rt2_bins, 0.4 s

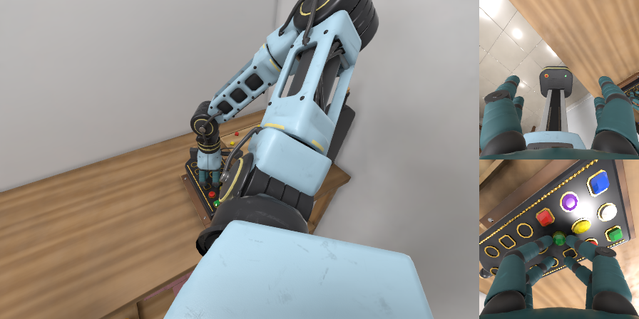R 245 -465 72, 5 1 -100, -21 98 0, 18, tips 18 -17 131, 19 17 131, -19 15 130, -19 -15 130. L 445 -37 347, 0 0 -100, 0 -100 0, 112, tips 19 66 131, 19 -66 131, -19 -66 131, -19 66 131. Base. Head -77 44. Camera 70 -82 565, 15 -70 -70, -98 -22 0

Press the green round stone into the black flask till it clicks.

0 128 129 138 128 128 128 234 128 131 128 128 124 128 128 127 129 128 131 129 128 128 128 128 128 128 0 128 128 128 128 128 128 128 128 128 128 128 128 128 128 128 128 128
